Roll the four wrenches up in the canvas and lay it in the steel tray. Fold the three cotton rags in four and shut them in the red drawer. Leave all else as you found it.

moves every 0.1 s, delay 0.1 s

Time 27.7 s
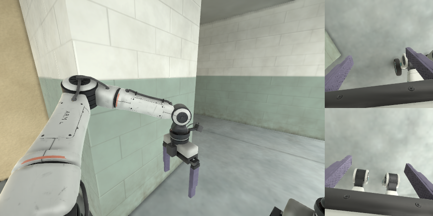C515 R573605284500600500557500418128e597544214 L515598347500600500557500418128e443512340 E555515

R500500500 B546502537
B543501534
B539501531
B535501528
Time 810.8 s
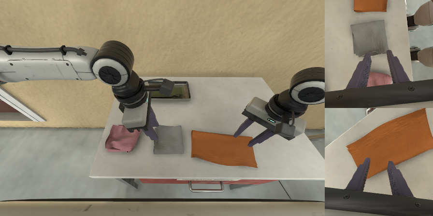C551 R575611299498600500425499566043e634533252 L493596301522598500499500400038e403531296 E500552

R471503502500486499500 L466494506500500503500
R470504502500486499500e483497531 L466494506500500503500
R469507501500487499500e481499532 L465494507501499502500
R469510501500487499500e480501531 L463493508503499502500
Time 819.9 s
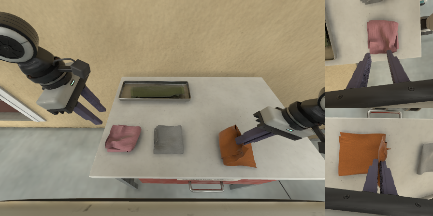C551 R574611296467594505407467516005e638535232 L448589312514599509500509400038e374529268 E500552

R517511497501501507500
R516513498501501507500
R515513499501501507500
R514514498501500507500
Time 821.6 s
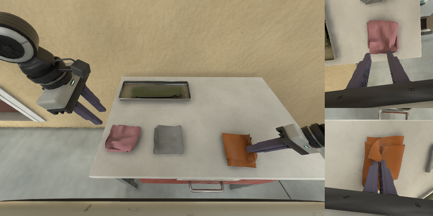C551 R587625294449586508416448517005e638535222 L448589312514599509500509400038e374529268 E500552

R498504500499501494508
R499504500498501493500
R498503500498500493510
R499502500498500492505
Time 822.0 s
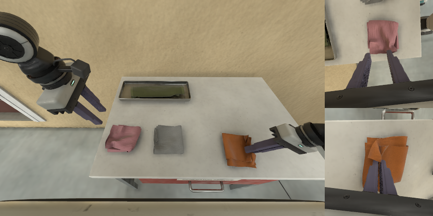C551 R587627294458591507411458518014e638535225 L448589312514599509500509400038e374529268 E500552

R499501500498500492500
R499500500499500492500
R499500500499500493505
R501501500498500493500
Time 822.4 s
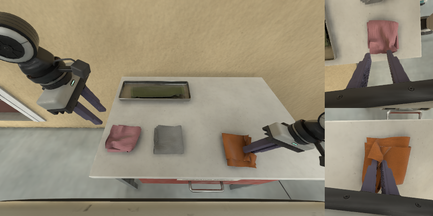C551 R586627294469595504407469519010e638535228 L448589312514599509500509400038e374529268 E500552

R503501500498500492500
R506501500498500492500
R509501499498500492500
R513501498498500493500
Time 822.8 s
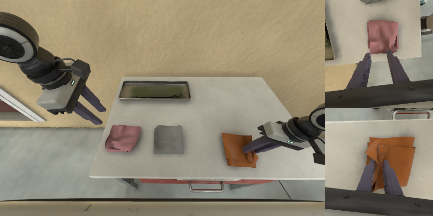C551 R589628294481598501404481520020e638536232 L448589312514599509500509400038e374529268 E500552

R517501498499500494500
R522500498499500495500
R526500497
R522499497500500498500
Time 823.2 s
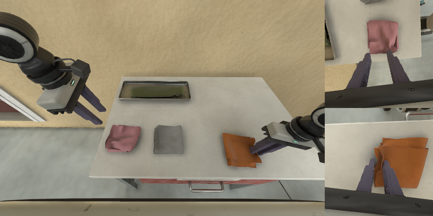C551 R598628293488599500403488520020e638535229 L448589312514599509500509400038e374529268 E500552

R515498497500501497503
R507492499500502496500
R502485500500503496504
R501480501500503497500
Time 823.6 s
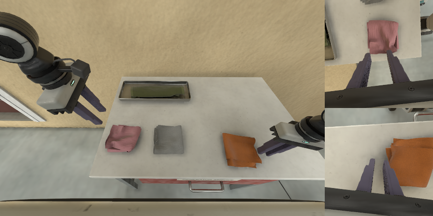C551 R602624292493600500403493523024e638535227 L448589312514599509500509400038e374529268 E500552

R501477500499503497500
R500479501499503498500
R499484500500502498500
R500491500
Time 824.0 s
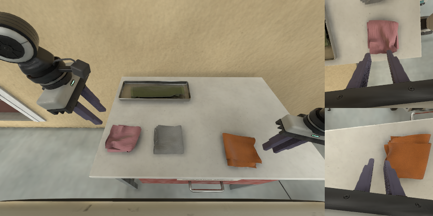C551 R602616292496600500404496527024e638534226 L448589312514599509500509400038e374529268 E500552

hold
hold
hold
B497500500
B487500500
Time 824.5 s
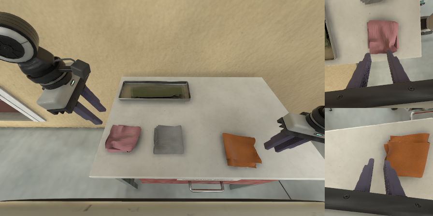C551 R602615292497600500404497527024e638534226 L448589312514599509500509400038e374529268 E500552

B474500500
B461500500
B451500500
B443500500
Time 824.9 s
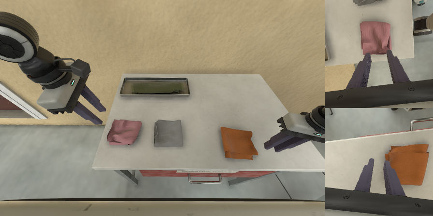C552 R602615292497600500404497527024e638534223 L448589312514599508500508400038e374529265 E500552

B439500500
B439500500
B442500500
B447500500
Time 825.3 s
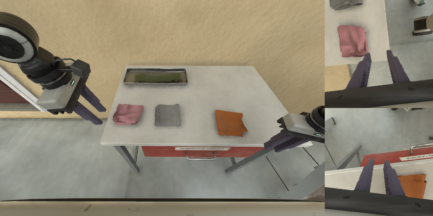C551 R602615292497600500404497527024e638534223 L448589312514599509500509400038e374529265 E500552

B456500501
B467500501
B480500500
hold
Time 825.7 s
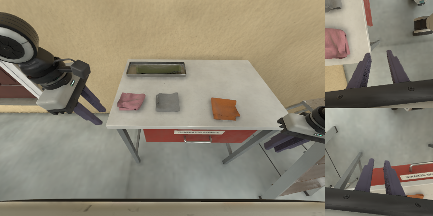C551 R602615292497600501404497527024e638534226 L448589312514599509500509400038e374529268 E500552

hold
hold
hold
hold
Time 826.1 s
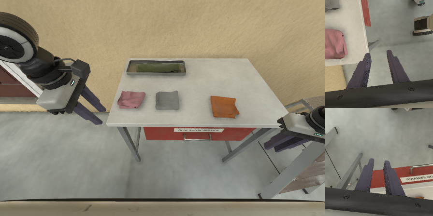C552 R602615292497600500404497527024e638534226 L448589312514599509500509400038e374529268 E500552

hold
hold
R497502501501503500500
R494505503501506501503
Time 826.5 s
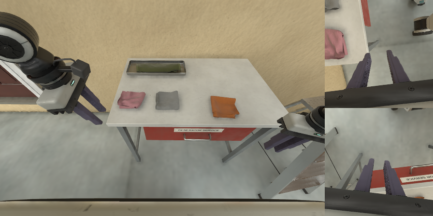C551 R602615292497600500404497527024e638534226 L448589312514599509500509400038e374529268 E500552

R491507505502509502500
R489509507503512502500
R487510507503513502500
R485512507504514503500
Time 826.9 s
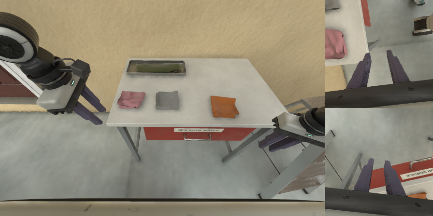C551 R598618295495600504409493542027e638535228 L448589312514599509500509400038e374529268 E500552

R484512507504515503500
R484512507504515503500
R484512507504515503500
R484512508504515502500
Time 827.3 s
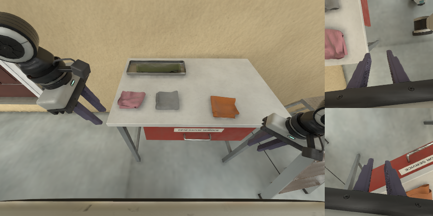C551 R591624298492599512421487560027e638536232 L448589312514599509500509400038e374529268 E500552

R483513507503515502500
R482513507504514503503
R483513507504515503500
R483513507504515503500
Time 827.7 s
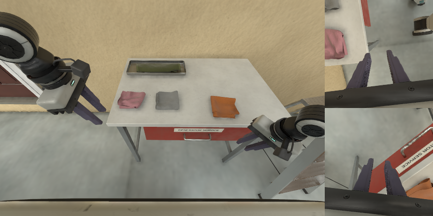C551 R584629301492598519437480575027e637538238 L448589312514599509500509400038e374529268 E500552

R482513508505514503500
R481513508506514503500
R480513508507513503500
R480513508509512504500
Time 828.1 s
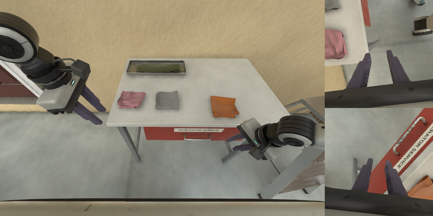C551 R576635305493596528456472585030e635542245 L448589312514599509500509400038e374529268 E500552

R480513508510511504500
R479513507510511504500e492516517
R478513508510511504500e490518520
R478514508510511505500
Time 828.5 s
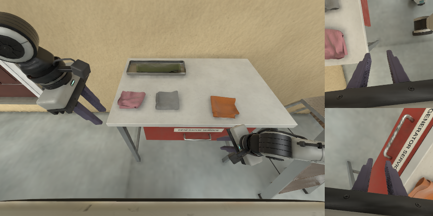C551 R567641308494590543472457586030e632549253 L448589312514599509500509400038e374529268 E500552

R478514508510512505500
R477513508510512504497
R478513508509511503500
R480512507509510503497
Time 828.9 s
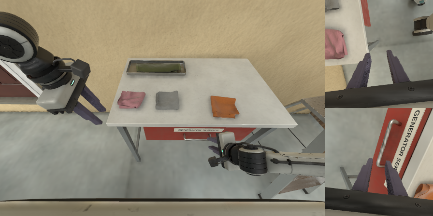C551 R558647311497584555488445583030e627559258 L448589312514599509500509400038e374529268 E500552

R485509505507508503497
R489507503505505503500
R494503502
R498501501501501500500
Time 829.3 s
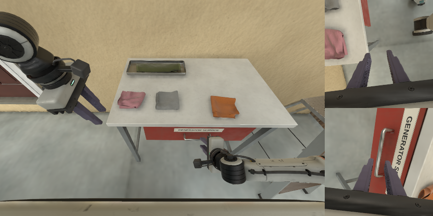C551 R551651313500577564500436577027e620570262 L448589312514599509500509400038e374529268 E500552

hold
hold
R500502501
R500505503
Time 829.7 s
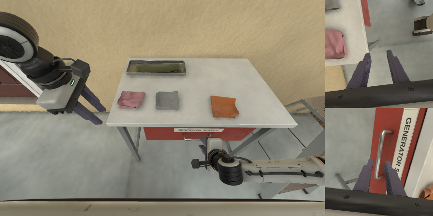C551 R550651314501576564501436576027e619571262 L448589312514599509500509400038e374529268 E500552

R500508506
R500509508
R500511509
R500512509
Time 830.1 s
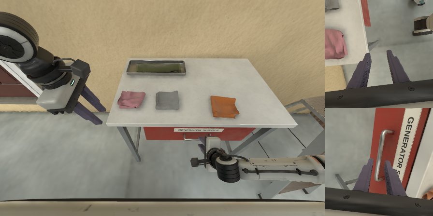C551 R550655317501576564501436576027e617572263 L448589312514599509500509400038e374529268 E500552

R500511509
R500510508
R500508506
R500506505
